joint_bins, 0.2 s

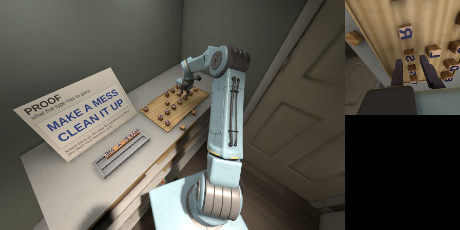R joints 29 47 26 84 -40 64 -135, 632 -141 70, -1 0 -100, 86 50 -1, 34. Torso joints 461. Head -18 49. Camera 14 160 645, 63 -21 -75, -31 -95 0

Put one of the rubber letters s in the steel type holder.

129 131 127 121 127 132 122 120 128 128 128
